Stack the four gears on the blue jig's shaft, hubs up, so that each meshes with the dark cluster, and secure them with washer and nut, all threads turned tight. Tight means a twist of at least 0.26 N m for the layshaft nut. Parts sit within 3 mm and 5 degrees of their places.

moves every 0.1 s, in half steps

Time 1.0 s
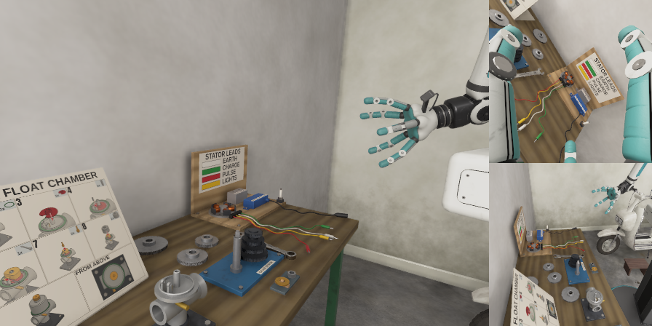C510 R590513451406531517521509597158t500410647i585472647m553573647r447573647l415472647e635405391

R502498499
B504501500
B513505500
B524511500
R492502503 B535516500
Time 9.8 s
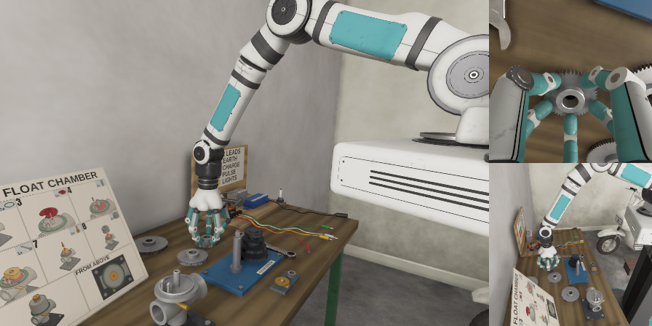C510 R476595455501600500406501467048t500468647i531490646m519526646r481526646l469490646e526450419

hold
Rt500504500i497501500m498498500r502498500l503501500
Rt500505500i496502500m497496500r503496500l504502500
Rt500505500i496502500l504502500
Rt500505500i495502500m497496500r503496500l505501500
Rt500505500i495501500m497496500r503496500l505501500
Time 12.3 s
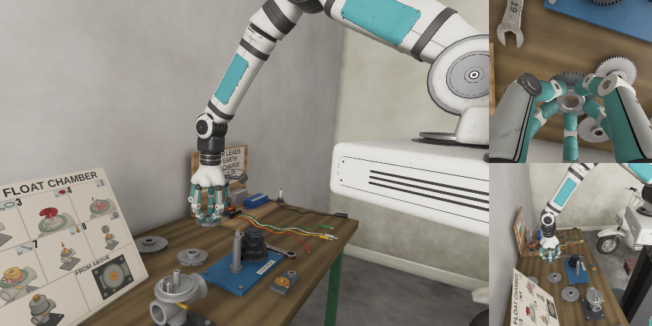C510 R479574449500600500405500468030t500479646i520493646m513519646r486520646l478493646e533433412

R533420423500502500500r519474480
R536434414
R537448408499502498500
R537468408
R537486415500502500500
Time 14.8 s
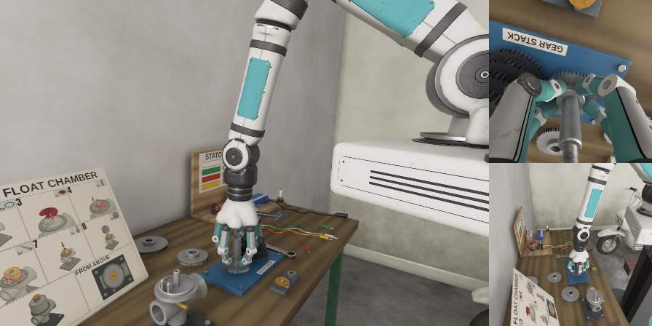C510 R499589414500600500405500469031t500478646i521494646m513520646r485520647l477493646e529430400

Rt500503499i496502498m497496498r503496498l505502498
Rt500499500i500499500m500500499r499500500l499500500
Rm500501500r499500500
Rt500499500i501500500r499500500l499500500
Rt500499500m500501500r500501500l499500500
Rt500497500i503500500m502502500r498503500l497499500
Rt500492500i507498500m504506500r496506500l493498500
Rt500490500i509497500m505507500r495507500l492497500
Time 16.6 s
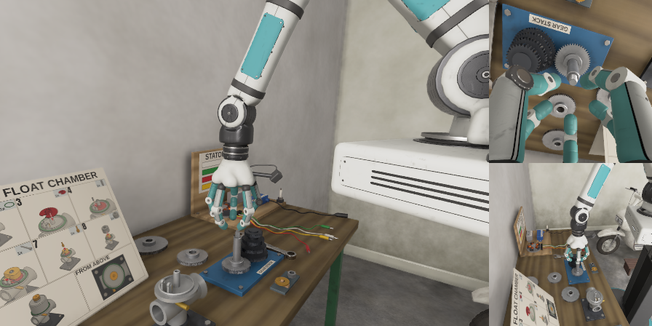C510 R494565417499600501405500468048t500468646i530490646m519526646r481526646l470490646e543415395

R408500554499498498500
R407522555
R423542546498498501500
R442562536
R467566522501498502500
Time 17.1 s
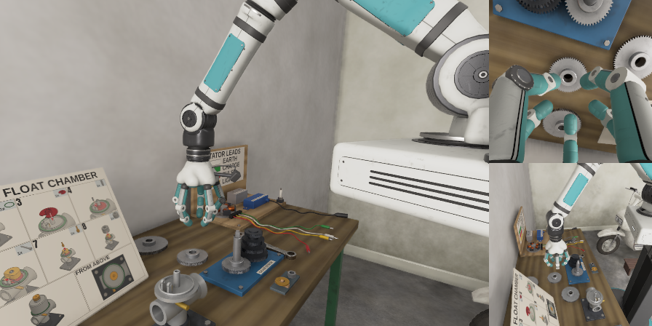C510 R472573430501600499406500467047t500468646i530490646m519525646r481526646l470490646e529430402

R487556509
R498534501
hold
hold
R503500501
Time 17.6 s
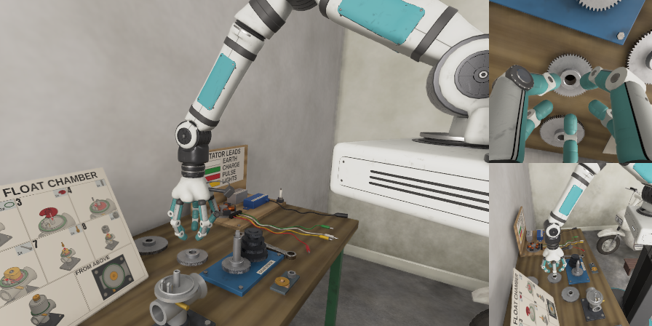C510 R470581431500600500406500466047t500468646i530490646m519525646r481526646l470490646e525437404

R503510501
R503524501
R502538499
R502546499501500502500
R503540498
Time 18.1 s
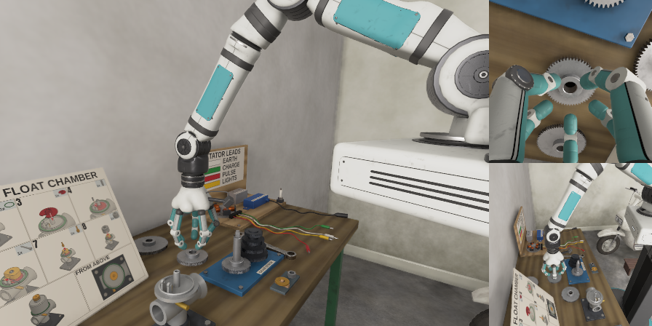C510 R469589431500600500406500466047t500468646i530490646m519525646r481526646l470490646e522442406

R504530499
R503522501
R503516501t500501500m499500500l501500500
R502508499t500504500i496501500m497497500r502497500l504501500
R502502499t500504500
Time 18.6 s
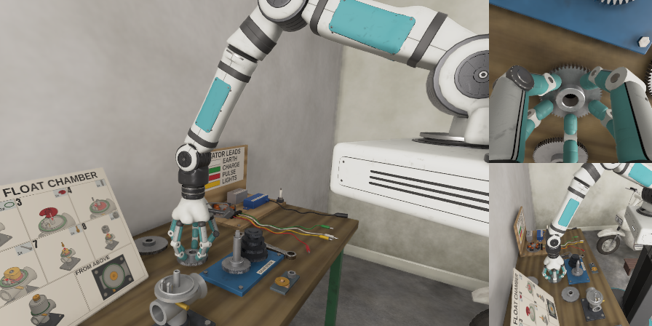C510 R469595431500600500406500466046t500469646i530490646m518525646r482525646l471490646e520447407

Rt500504500r502497500l504502500
Rt500504500i496501500m498497500r503497500l504502500
Rt500504500m498497500r502497500l504502500
Rt500504500i496501500m498497500r503497500l504501500
Rt500504500i496501500m498497500r502496500l504501500
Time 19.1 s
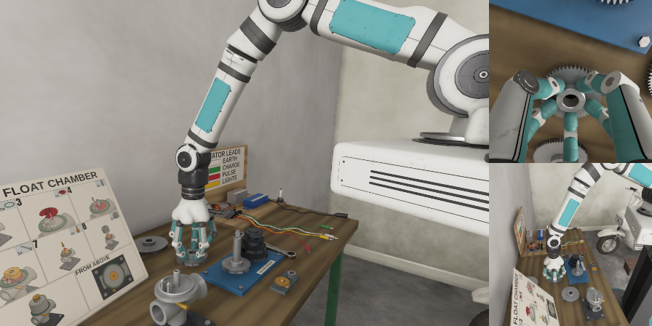C510 R469595431500600500406500466034t500475647i524492646m515521646r485521647l476493647e520447407

Rt500499500i496501500m500501500r503496500l500499500
Rt500504498i494502497m496495497r504495497l507502497
Rt500513493i483506490m489485490r511486490l518506490
R503498501t500521488i473509482m483477483r516478482l528509482
R503486501t500521488i472509482m483476483r517476482l529509481
R503468501
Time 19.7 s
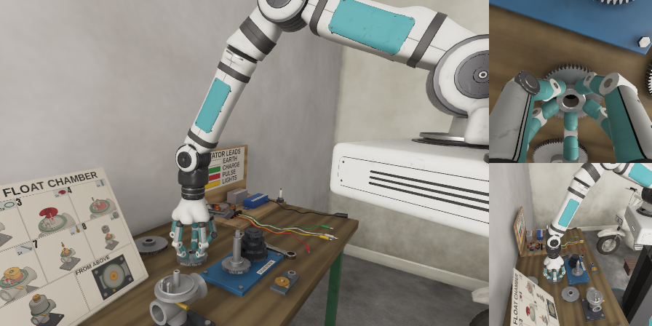C510 R469595431500600500406500466030t500477646i522493646m513519645r487519645l478494646e520446407

R503442501m484477483
R504418499r516477483
R509400496500502500500
R516394492
R534400480500502500500
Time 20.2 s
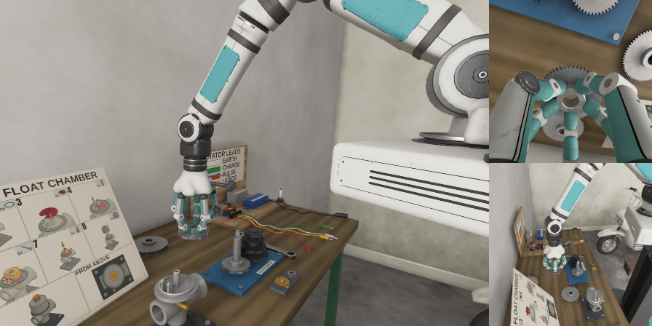C510 R471574430500600500406500467030t500477646i522492646m514519645r487518645l479494646e529431403

R556414468
R577442456500502500500
R588470449499504498500
R588490449
R578498455500502500500
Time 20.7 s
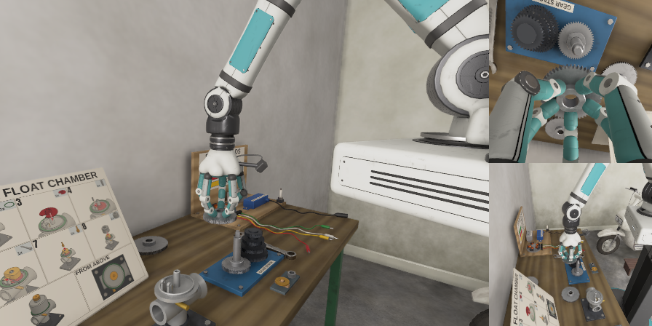C510 R490562419500600500405500469030t500477646i522492646m514519645r487518645l479494646e543415395

R560504467
R541508478
R521506488
hold
hold
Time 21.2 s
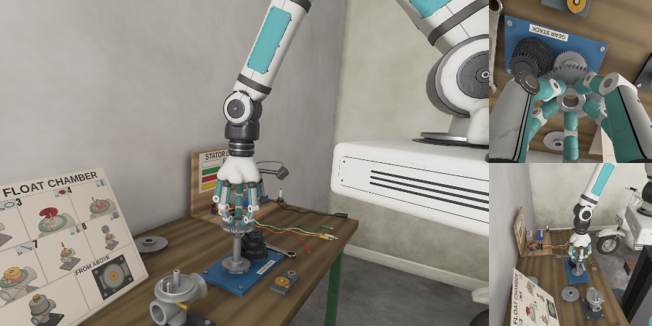C510 R499564414500600500405500470030t500477646i522492646m514519645r487518645l479494646e546412393

hold
R501512502500496500500t500518491i476509485m486480487r513479486l525506485
R502530503500490500500t500516492i478508487m488482489r512481488l523506487
R504542502499488498500t500515492i479507488m489483489r511483489l521505488
R503546501498488501500t500514493i480506489m489484490r511484490l520505489
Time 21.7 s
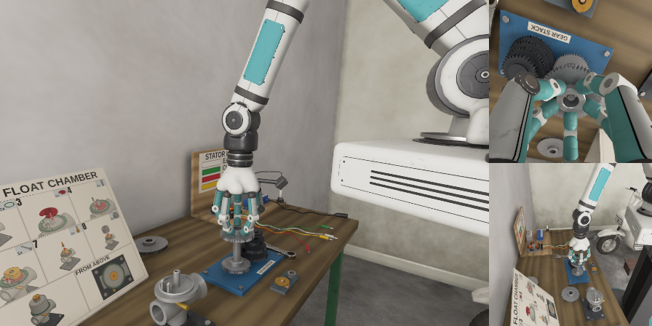C510 R499571414500600500407500463030t500477646i522493646m514519645r486518646l478493646e541416395

R502548499498492501500t500513493i481506489m490485490r510485490l519505489
R503548501t500513494i482506490m490485491r510485491l518505490
R503544501m491486492r509486491
R503538501t500512494l518504491
R503526501i483506491l517504491
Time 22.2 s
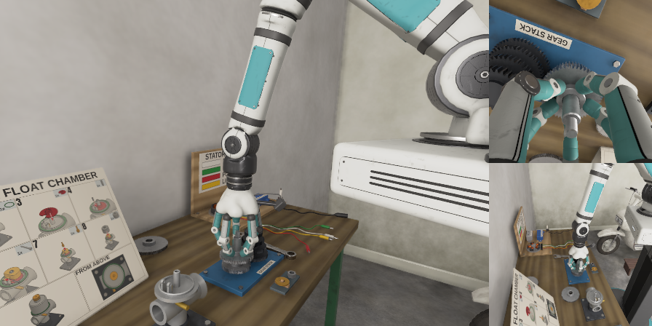C510 R499584414500600499408500461030t500477646i522492646m514519646r486518646l478493646e533425399

R503518501t500510495i487504493m493490494r507490494l513503493
Rt500503498i495502498m498496498r502496498l505501498
Rt500499500i499500500m499500500r499500500l499500500
Ri501500500m500501500r499500500
Rt500499500r499500500l499500500
Rt500499500i501500500m500501500r499501500l499500500
Rt500497500i503499500m501502500r498502500l497499500
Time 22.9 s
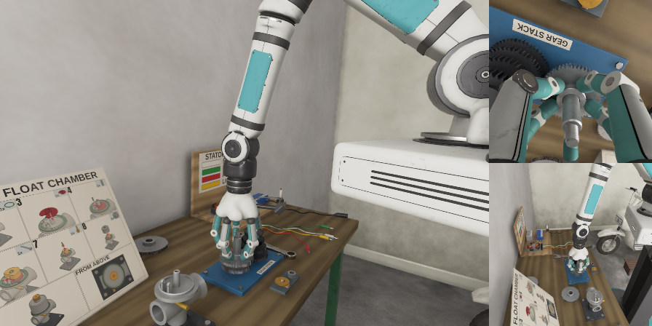C510 R499585414500600499408500461034t500475646i525492646m515521646r485520646l477493646e531427400

Rt500493500i506498500m504505500r496505500l493497500
Rt500492500i507498500m504506500r495506500l492497500
R503500498t500493501i507498501m504507501r495507501l492497501
Rt500495501i506499501m503505501r496506501l493498501
R506492498i502500501m501502501r499502501l497499501
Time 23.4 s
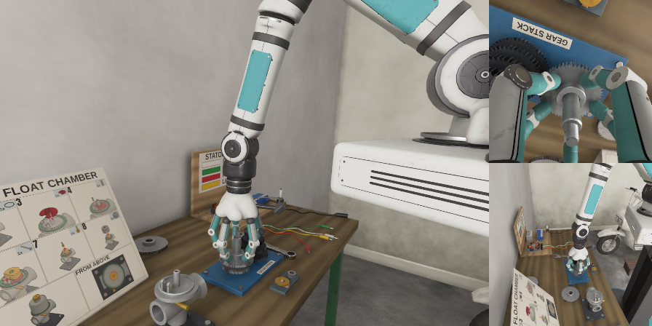C510 R499585414500600499408500461051t500467646i532490646m519527646r480527646l468490646e531427400

R506476498t500503499i494502498m496494498r504495498l506502498
R504450499t500510497i486505495m491488495r509488495l514505495
R503424498t500513495i482506492m489484492r511484492l518506492
R490414492500496500500t500498501i504499502m503503502r498503502l497499502
R466422477500490500500t500494503
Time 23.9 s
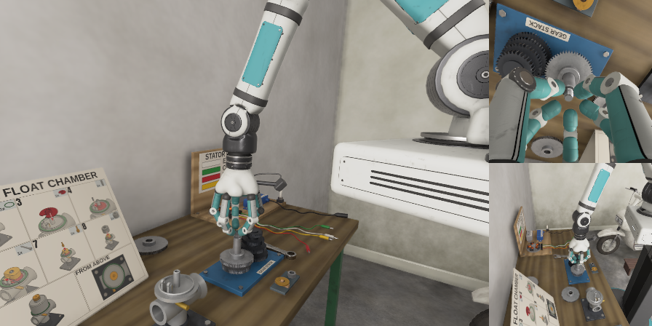C510 R497569413500600499409500459032t500473644i522493643m513518643r487518643l478493643e540417395

R438444462500486500500i511496505m507510505
R419474451500484500500l495498502
R411502446500484500500
R413522445500484500500
R425540452500484500500
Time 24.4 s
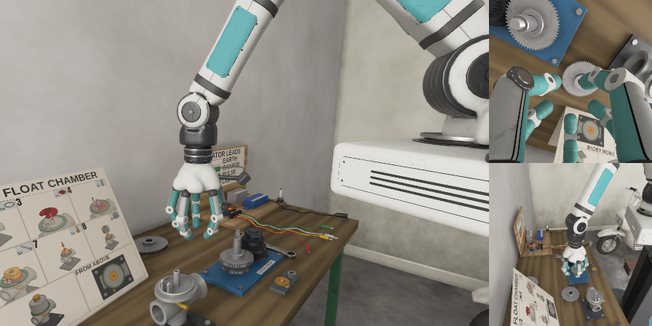C510 R475567400500600500416500446046t500469646i529490646m518525646r482525646l470490646e534420387

R442558464498484501500
R464564478498486501500
R483556489499490503500
R497536495
R503516498501498502500
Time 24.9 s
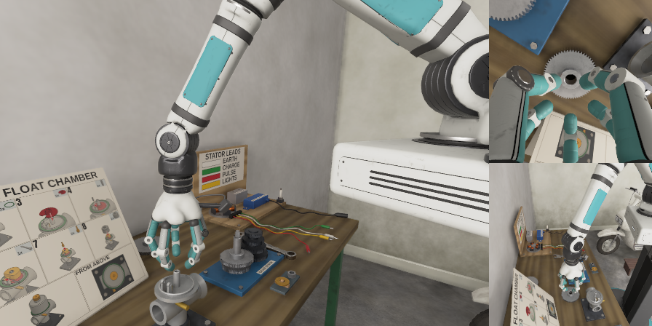C510 R468581396500600500421500439046t500469646i530490646m518525646r482525646l470490646e522432385

hold
hold
R503510501
R503524501
R503538501
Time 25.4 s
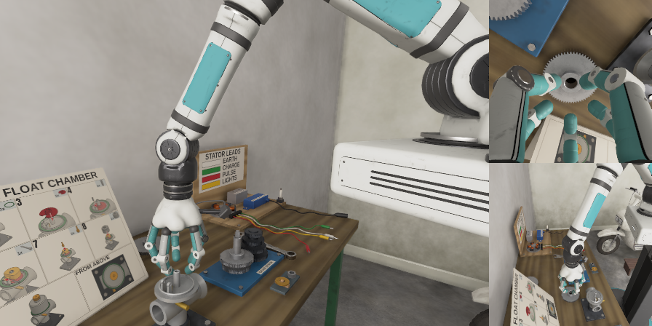C510 R468585396500600500421500439046t500469646i530490646m518525646r482525646l470490646e521434386

R502544499
R503542498
R504530499
R504520499
R504516499t500501500i499500500m499499500r501499500l501501500
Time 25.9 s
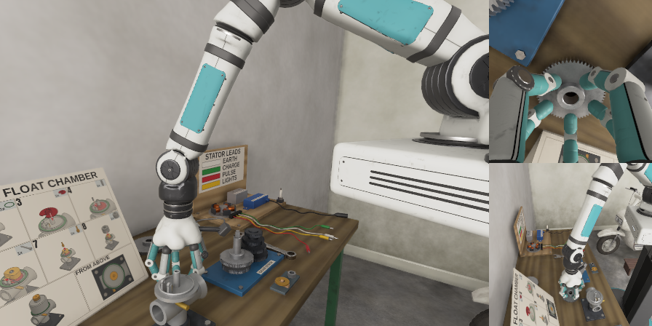C510 R468594396500600500421500439046t500469646i530490646m518525646r482525646l470490646e516441386

R502508499t500505500i496501500m497496500r503496500l504502500
R502502499
R503500501t500505500i496502500m497496500r503496500l504501500
Rt500505500i496502500m497496500r503496500l505501500
Rt500505500i496502500m497496500r503496500
